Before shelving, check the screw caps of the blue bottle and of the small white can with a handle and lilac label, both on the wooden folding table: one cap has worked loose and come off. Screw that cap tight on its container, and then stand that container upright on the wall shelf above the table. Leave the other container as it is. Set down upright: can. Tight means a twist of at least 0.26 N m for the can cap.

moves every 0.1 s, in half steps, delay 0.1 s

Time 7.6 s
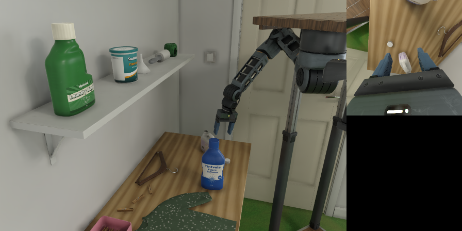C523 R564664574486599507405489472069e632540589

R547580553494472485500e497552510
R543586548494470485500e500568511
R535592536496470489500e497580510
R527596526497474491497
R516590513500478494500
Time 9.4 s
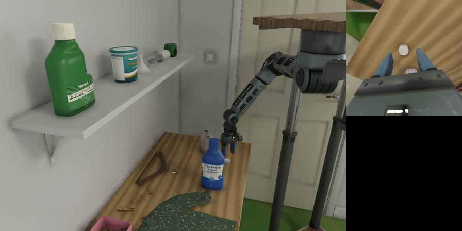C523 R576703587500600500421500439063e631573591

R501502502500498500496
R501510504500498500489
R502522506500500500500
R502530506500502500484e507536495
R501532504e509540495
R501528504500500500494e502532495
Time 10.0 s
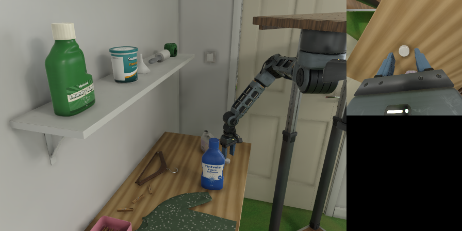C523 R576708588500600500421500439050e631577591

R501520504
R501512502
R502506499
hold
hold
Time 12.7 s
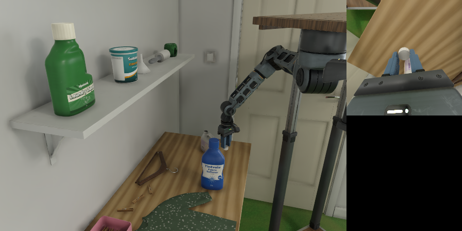C523 R572691595500600500421500439031e631564592

R458422560e508484499
R450442572e504520500
R446462579501500502500e484536502
R443482583
R440494582
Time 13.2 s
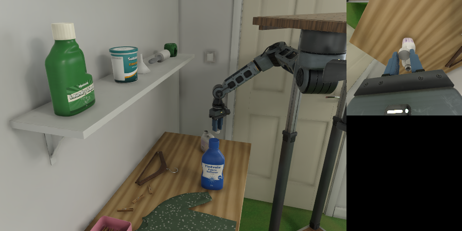C523 R560674611500600499421500439031e631562592

R447500571
R460500559
R474498539
R487498522
R495496510
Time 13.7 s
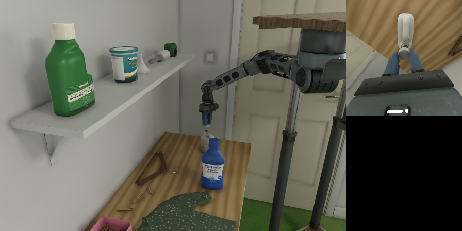C523 R549673628500600500421500439031e617571591

R500496504
hold
R502498499
hold
hold
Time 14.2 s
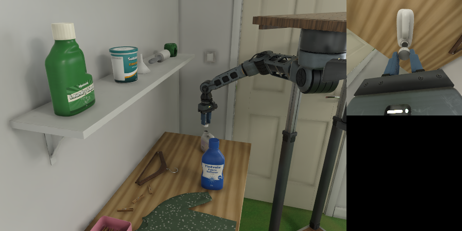C523 R547673630500600500421500439031e616571590

hold
R503500497
R504506494
R505516490
R506522487
R507526489
R504524494
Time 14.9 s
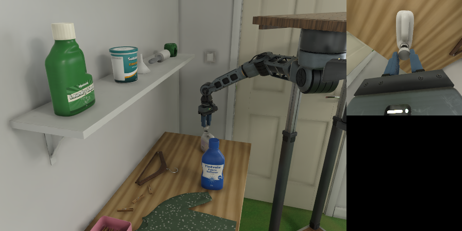C523 R547677628500600500421500439031e616573590

R503522497
R501520497
R502516499
R502510499500504500500
R504508499500530500500
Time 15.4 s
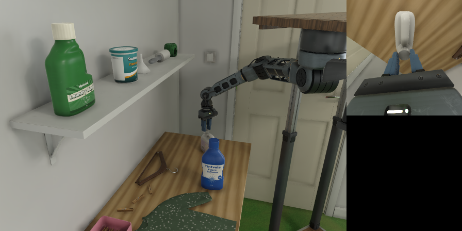C523 R548683628500600500421500439031e615577590

R504508499500558500500
R504508499500584500500
R504508500500598500500
R504508500499606498500
R504508499499608498500
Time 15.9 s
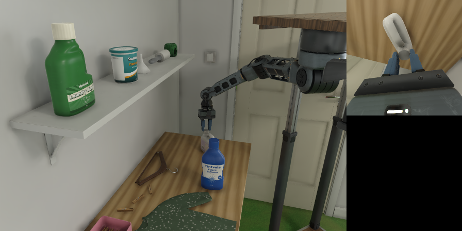C523 R548683628500600500401500489031e614576590

R506510498499608498500e499508498
R506508498500606500500e506512500
R506508498500608500500e504512500
R506508498499608498500e495502498
R506508498497608499500
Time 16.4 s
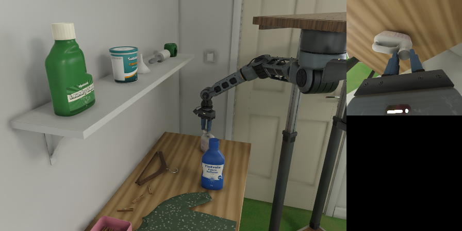C523 R548683628500600500434499575031e614576590

R508508497497606499500e504512499
R507508495499606498500e506516500
R507508495499608498500e500510500
R504508494499608498500e491502499
R504508494497608499500e493500498
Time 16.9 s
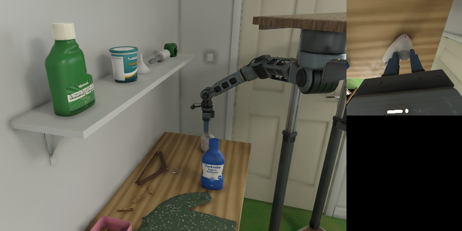C523 R548683628500600501523499597031e614576590

R504508494498608501500e502508499
R504508494498606501500e502510499
R504508494497606499500e501510497
R504508494497608499500e493502498
R504508492498608501500e494502500
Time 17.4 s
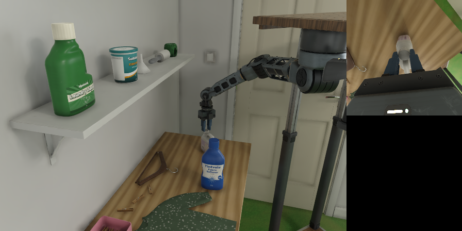C523 R548684628500600501593500537031e613576589

R502508493498606501500e502512499
R502508493498606501500e504520500
R502508495498608501500e500512500
R500508496498608501500e493502498
R500508496498606501500e499510498
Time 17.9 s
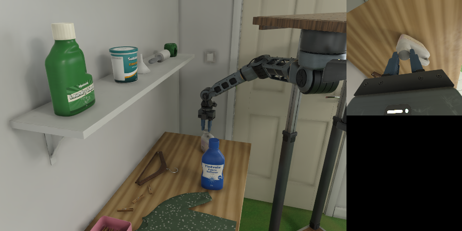C523 R548684628500600501584500445031e613576590

R500508496498606501500e504516499
R501508497498606501500
R501508497498594501500
R501508497500578500500
R503508497500548500500
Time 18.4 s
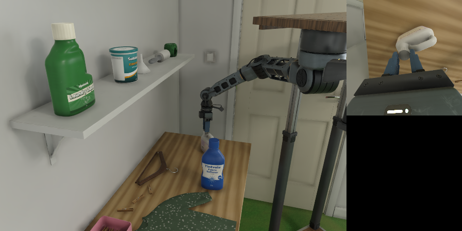C523 R548684628500600500508500400031e613576589

hold
hold
hold
R502502499
R502498499500500500510
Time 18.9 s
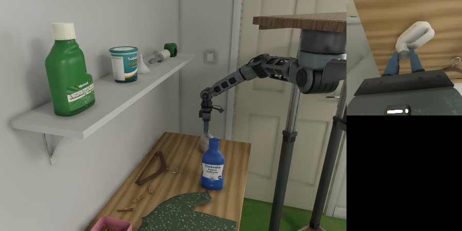C523 R548684628500600500487500401031e612575589

hold
hold
hold
hold
hold
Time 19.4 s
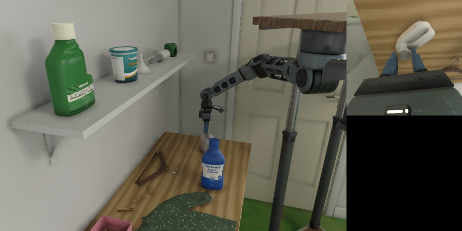C523 R548684628500600500487500401041e612575589

R504494499500498500500
R504490499500484500500
R504486500500468500500
R504488500501448502500
R502492499501430502500
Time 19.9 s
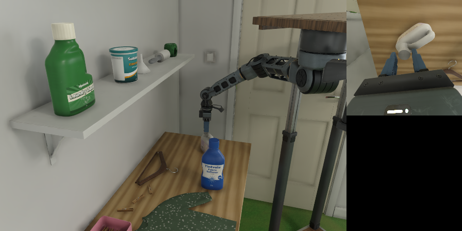C523 R548683628500600500498500400041e613575590

R502496499500412500500
R502496499500400500500
R504496499500394500500
R502496499501392502500
R502498499501390502500
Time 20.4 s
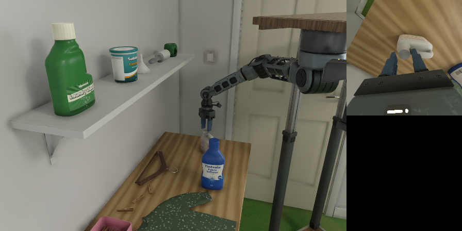C523 R548682628500600500570500429041e615576590

R504498499500390500500
R502496499500392500500
R502496499501392502500
R504496499501390502500
R504496499501390502500
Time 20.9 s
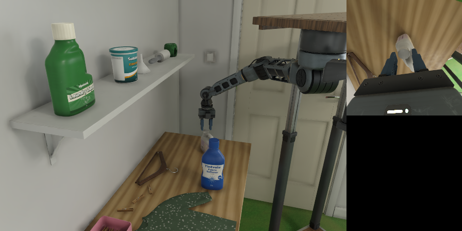C523 R548682628500600500598500519041e616578590

R502496499500392500500
R502498499500392500500
R501498497501390502500
R502498499501390502500
R502496499501392502500
